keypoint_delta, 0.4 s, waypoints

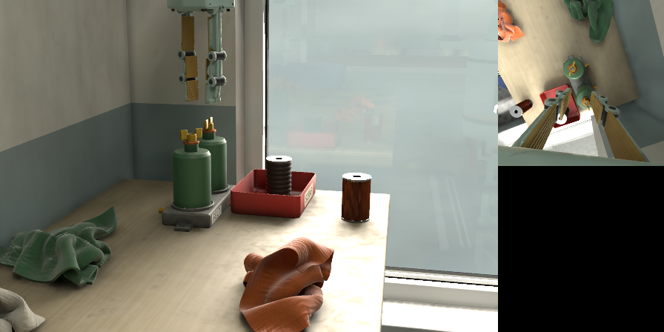R -97 180 1380, 0 100 -1, -74 1 68, 52. Base. Camera 436, 0 24 97, 100 0 0

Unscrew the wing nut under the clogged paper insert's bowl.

R507506531513501518490500486 B500500500
